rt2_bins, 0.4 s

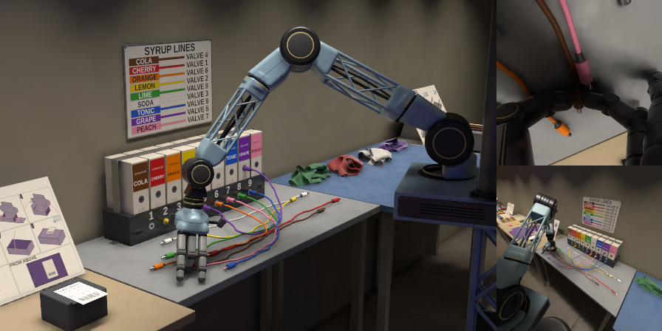R 745 335 10, 7 20 -98, -56 82 13, 10, tips 0 -19 157, 30 101 174, 0 14 160, -30 100 174. Base. Camera -78 2043 781, 34 -91 -24, -94 -35 0

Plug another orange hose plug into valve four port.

0 140 158 146 129 136 157 255 128 128 129 128 129 127 128 129 129 128 128 128 128 128 128
